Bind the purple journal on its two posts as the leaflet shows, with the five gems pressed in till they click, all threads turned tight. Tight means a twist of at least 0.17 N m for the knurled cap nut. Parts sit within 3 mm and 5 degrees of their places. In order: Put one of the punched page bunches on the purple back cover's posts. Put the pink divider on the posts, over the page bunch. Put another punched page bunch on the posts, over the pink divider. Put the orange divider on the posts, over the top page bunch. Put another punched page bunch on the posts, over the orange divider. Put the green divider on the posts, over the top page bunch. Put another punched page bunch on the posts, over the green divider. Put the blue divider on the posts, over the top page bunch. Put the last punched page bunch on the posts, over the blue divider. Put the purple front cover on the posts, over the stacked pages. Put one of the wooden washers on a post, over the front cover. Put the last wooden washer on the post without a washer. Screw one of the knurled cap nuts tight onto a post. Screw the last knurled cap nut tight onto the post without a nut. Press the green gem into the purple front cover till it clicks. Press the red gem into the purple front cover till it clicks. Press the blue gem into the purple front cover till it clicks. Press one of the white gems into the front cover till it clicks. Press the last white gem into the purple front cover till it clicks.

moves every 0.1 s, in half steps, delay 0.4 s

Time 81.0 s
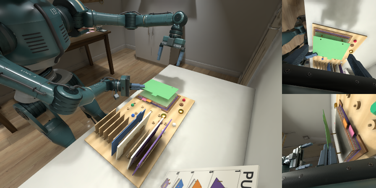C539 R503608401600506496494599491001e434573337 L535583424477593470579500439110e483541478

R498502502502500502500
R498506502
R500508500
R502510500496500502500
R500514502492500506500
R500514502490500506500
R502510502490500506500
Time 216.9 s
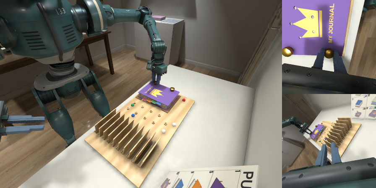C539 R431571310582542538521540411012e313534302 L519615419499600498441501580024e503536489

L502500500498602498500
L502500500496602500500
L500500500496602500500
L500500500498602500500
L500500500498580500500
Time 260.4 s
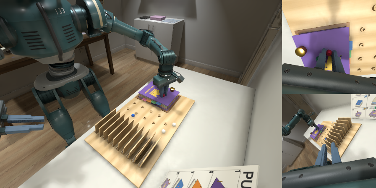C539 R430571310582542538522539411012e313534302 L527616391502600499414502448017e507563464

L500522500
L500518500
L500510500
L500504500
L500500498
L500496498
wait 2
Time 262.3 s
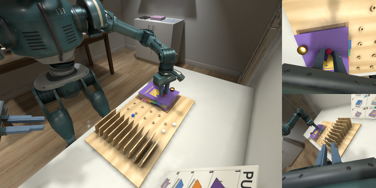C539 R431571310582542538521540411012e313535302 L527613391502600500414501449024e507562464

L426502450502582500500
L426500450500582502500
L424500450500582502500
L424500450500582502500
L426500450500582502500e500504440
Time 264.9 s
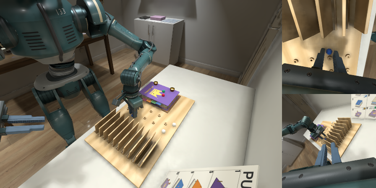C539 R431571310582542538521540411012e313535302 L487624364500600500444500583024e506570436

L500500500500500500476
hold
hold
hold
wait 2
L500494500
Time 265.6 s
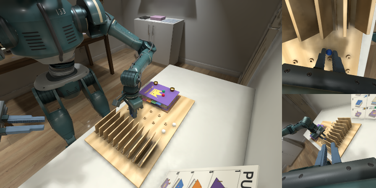C539 R431571310582542538521540411012e313535302 L487624364500600500444500583018e506570436

L500484500
L500464500
L500444498
L510432506
L526430518
L546446534500502500500
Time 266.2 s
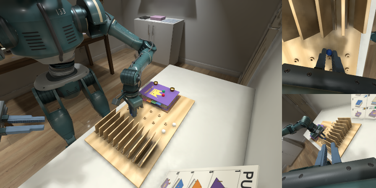C539 R431571310582542538521540411012e313535302 L486622364500600500444500583017e506570436

L568474548500504500500
L580494558500504500500
L582500560
L582502560500502498500
L580504558500504498500
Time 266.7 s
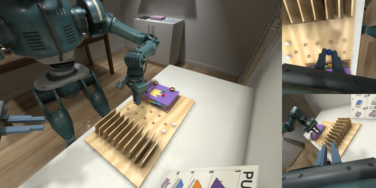C539 R431571310582542538521540411012e313535302 L494605369500600499445501584017e510563440

L564514546
L536532526
L514538510
L502528502
L500514500500500498500
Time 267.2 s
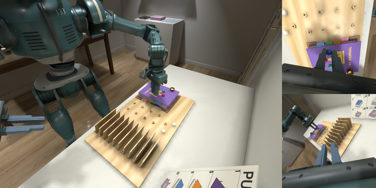C539 R431571310582542538521540411012e313535302 L516606385501600500448501585017e512555459

L500506500
hold
hold
L498502500
hold
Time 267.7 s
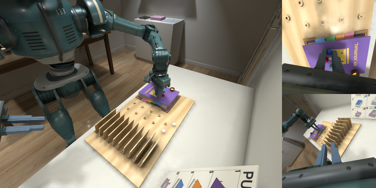C539 R431571310582542538521540411012e313535302 L519613387502600500448501585017e511555462

L498506500
L498508500498500502500
L500508500
L500508500
L500512500
L500514500
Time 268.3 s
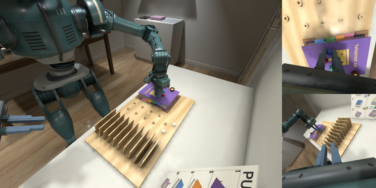C539 R431571310582542538521540411012e313535302 L519614387502600500448501585017e511556462

L500518500
L500524500
L498524500
L498524502
hold
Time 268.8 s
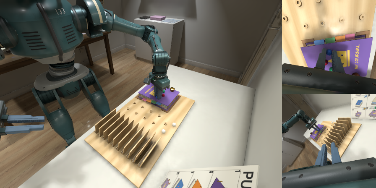C539 R431571310582542538521540411012e313535302 L519615387501600499448502585017e510556462

hold
L498522502
L498518500
L498510500
L498504500
L498500500
L498498500
hold
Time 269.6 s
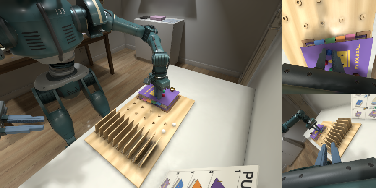C539 R431571310582542538521540411012e313535302 L519616387502600499448502585017e510556462

hold
L498498500500502500510
L500498500500502500507
hold
hold
L500494500
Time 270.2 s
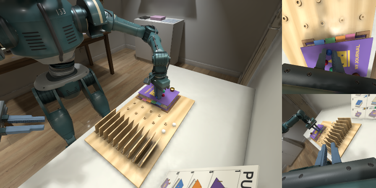C539 R431571310582542538521540411012e313535302 L519616387501600499448502585017e510556463

L500482500
L504466492500494500500
L510450476500486500500
L520454450502476500500
L532478420502460500500e510510412
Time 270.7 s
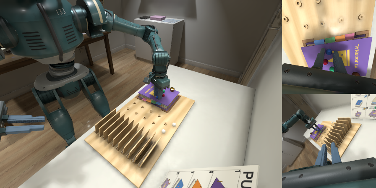C539 R431571310582542538521540411012e313535302 L519614387501600499449502586024e511556463

L540498402502450502500
L542502398500450500500
L540502400500450500500
L542502400500448500500
L534516420500458498500
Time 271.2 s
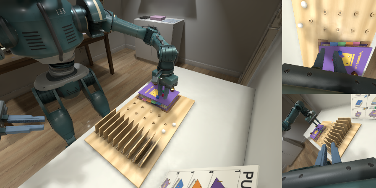C539 R431571310582542538521540411012e313535302 L525605374501600500429501571024e513556451

L518536456500476498500
L508542484
L504534496498498498500
L502518498
L502506500
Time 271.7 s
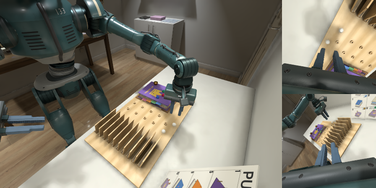C539 R431571310582542538521540411012e313534302 L534607349499600501406499534024e509556421

L500502500
hold
hold
L500504500
L500512502
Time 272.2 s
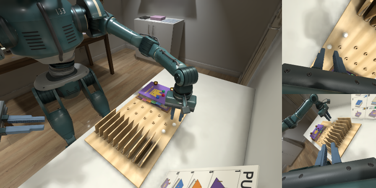C539 R431571310582542538521540411012e313534302 L535613348500600500405500532024e507559418

L500522502
L498530502
L498532502
L500530500
L500524500
L500520500
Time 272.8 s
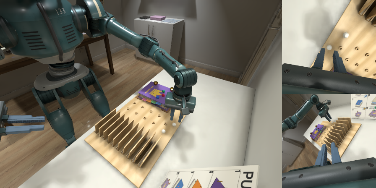C539 R431571310582542538521540411012e313534302 L535616348500600500405500532024e507560418

L500512500
L500506500
hold
hold
hold
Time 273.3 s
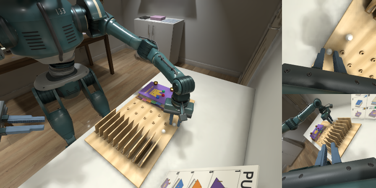C539 R431571310582542538521540411012e313534302 L535623348500600500405500532024e505562417

L500500500500500500476
hold
hold
hold
hold
hold
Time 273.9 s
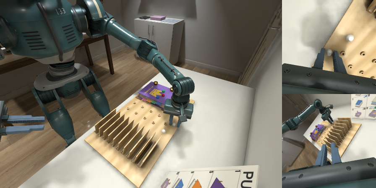C539 R431571310582542538521540411012e313534302 L535624348500600500405500532019e505563417

L500492500
L500482500
L500462500
L500440500
L496430514500494500500
L488430538500482500500e526480548
L480450566502470500500
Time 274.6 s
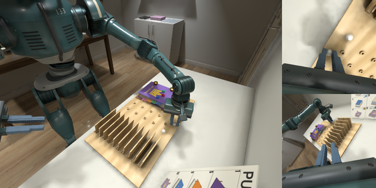C539 R431571310582542538521540411012e313534302 L535622348500600500405500532017e506562418

L474478588502460500500
L470496600500454502500
L468502606500452502500
L468502606500452502500
L468502604500452500500
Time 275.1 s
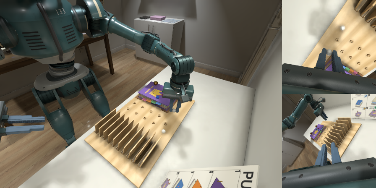C539 R431571310582542538521540411012e313535302 L533606356501600500402501520017e511558428

L468502602500452500500
L468504602500452500500
L476516582500462502500
L486536546500480502500
L494542518502492502500
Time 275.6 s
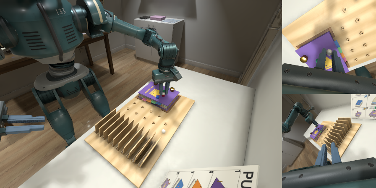C539 R431571310582542538521540411012e313535302 L524605385502600499403501475017e510558459

L498532506
L500516500
L502506500
hold
L500500500
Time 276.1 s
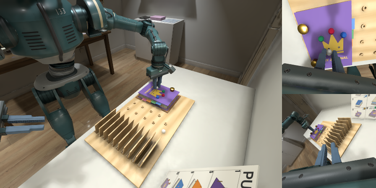C539 R431571310582542538521540411012e313535302 L519611402501600499413501450017e507552477

hold
L500502500
L500502500500500498500
L500506500
L500508500
L500510500500498500500
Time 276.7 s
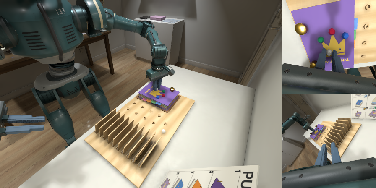C539 R431571310582542538521540411012e313535302 L519613402501600499414500450017e506552477

L500512500
L500514500
L500518500
L500524500
L500524500
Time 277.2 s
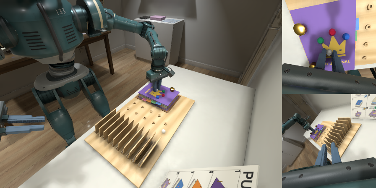C539 R431571310582542538521540411012e313535302 L519615402502600499414501449017e506553476

L500524500
hold
L500524500
hold
hold
L500520500
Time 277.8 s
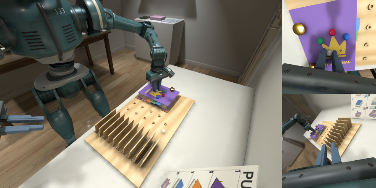C539 R430571310582542538521540411012e313535302 L519616402502600499414502449017e506554476

L500516500
L500510500
L500502500
L500500500
L500496500
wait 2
L500496500500500500510
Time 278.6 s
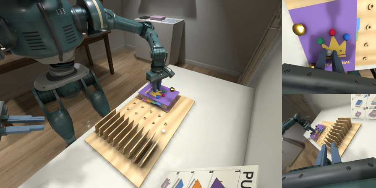C539 R431571310582542538521540411012e313535302 L519616402502600499414501449017e506554476

L500496500500500500507
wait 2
L500494500
L500484500
L500466492500502500500
L500450476
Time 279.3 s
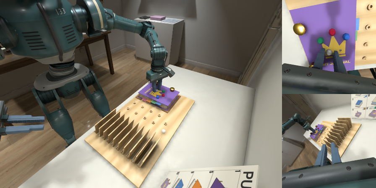C539 R431571310582542538521540411012e313535302 L519615402502600499414501449024e506553477

L502454450500504500500
L504478418500506500500e518536416
L504496398502506502500e516542394
L504502392502506502500e510536386
L504502392500508500500
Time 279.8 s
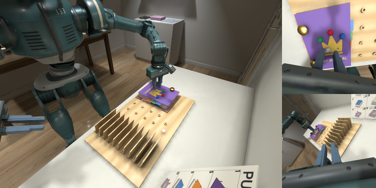C539 R431571310582542538521540411012e313535302 L519608400502600499414501450024e507553475

L506500392500508500500
L506500394500506500500
L504502394500506500500
L504504396498506500500
L506510402498506500500
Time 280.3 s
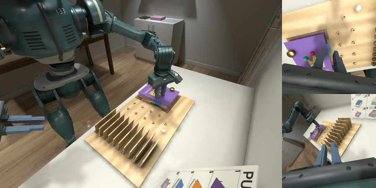C539 R431571310582542538521540411012e313534302 L520605373501600500411501455024e510562447

L506522426498506500500
L502538462
L502542488
L502534500
L502518502500500498500
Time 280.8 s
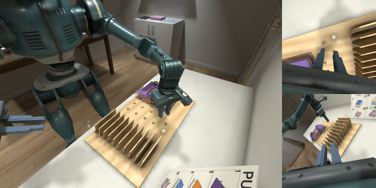C539 R431571310582542538521540411012e313534302 L521606345499600501408500461024e506561417

hold
L500502500
hold
hold
L500504500500506500500
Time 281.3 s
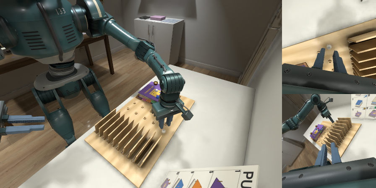C539 R431571310582542538521540411012e313534302 L522614339500600500407500462024e503562412

L500510500500512500500
L498518500500522500500
L498524500500530500500
L500528500500524500500
L500530500500512500500
L500526500
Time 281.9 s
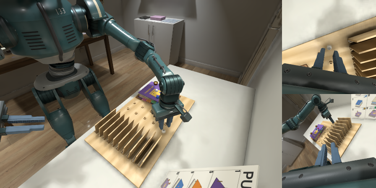C539 R431571310582542538521540411012e313534302 L522616339500600500405500468024e503563412

L500518500
L500512500
hold
L500502500
hold
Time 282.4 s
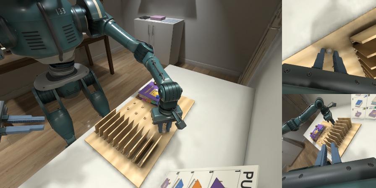C539 R431571310582542538521540411012e313534302 L522623339500600501402500483024e502565412

hold
L500500500500500500476
hold
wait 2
L500498500
L500488500
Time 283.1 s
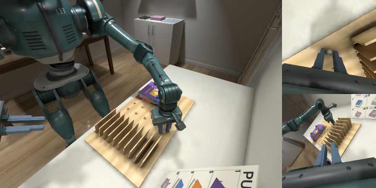C539 R431571310582542538521540411012e313534302 L522624339500600500402500482022e501565411

L500472500
L500450500
L500432504500502502500
L498428526500506502500e528476532
L494438554500512500500
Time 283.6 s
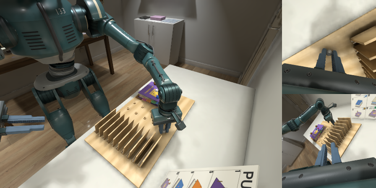C539 R431571310582542538521540411012e313534302 L522623339500600501402501482017e501565412

L490462582500518500500
L486488600500522500500
L484500608500522500500
L484502610502524500500
L486502608502524500500
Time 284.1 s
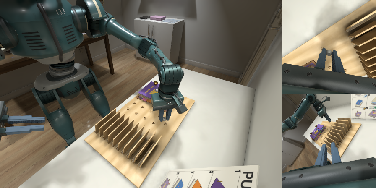C539 R431571310582542538521540411012e313535302 L521607345501600500401501487017e507560419

L486502608500524500500
L486504608500524500500
L486508600502520500500
L490524568502514502500
L496540532
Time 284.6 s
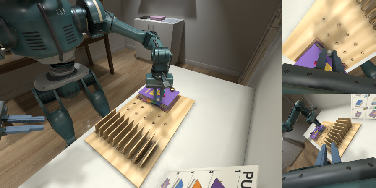C539 R431571310582542538521540411012e313535302 L517605374502600499400502509017e511560449

L498538510500502500500
L500524502
L500512500
L500504500
hold
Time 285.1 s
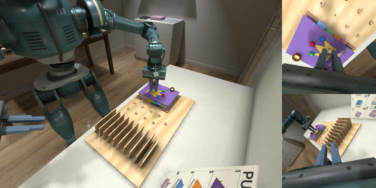C539 R431571310582542538521540411012e313535302 L514610395502600500403502524017e509553470

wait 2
L500502500
L500506500500500502500
L500510500
L500510500500500502500
L500508500
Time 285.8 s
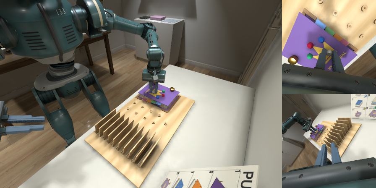C539 R431571310582542538521540411012e313535302 L514613396502600499403502524017e508554471

L500510500
L500514500
L500518500
L500524500
L500524500
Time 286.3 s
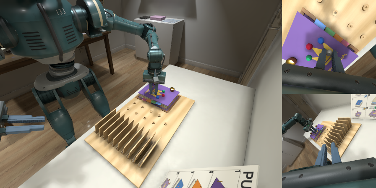C539 R431571310582542538521540411012e313535302 L514615396501600499403501524017e508555471

L500526500
hold
hold
hold
hold
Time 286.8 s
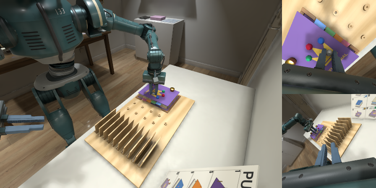C539 R430571310582542538522540411012e313535302 L514616396501600499403502524017e508555471

L500520500
L500516500
L500510500
L500504500
L500500500
L500498500
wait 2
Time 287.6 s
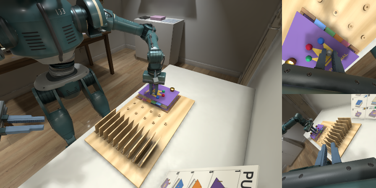C539 R431571310582542538521540411012e313535302 L514616396501600499403501524017e508555471

L500498500500500500510
L500498500500500500507
L500498500
hold
L500496500
L500490500
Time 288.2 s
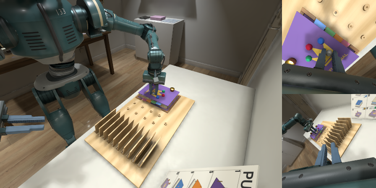C539 R431571310582542538521540411012e313535302 L514616396501600499403501524023e508555471

L500476500
L500460500
L500446500
L500436500e508474500
L500430498
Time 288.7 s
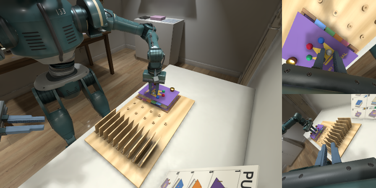C539 R431571310582542538521540411012e313535302 L514614395501600499403501524024e508555471

L500424498
L500424500
L500426500
L500440500
L500460500
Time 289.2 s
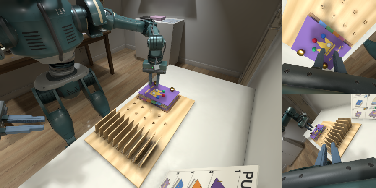C539 R431571310582542538521540411012e313534302 L514599395501600499403501524024e510549471

L500480500
L500494498
hold
L500500500
hold
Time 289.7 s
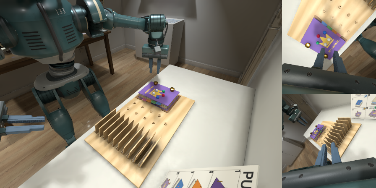C539 R431571310582542538521540411012e313535302 L514581396501600499403501524024e512545469

hold
hold
hold
hold
hold
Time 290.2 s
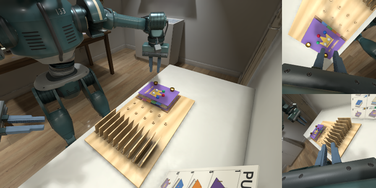C539 R431571310582542538521540411012e313535302 L514580395501600499403501524024e512545468

hold
hold
hold
hold
hold
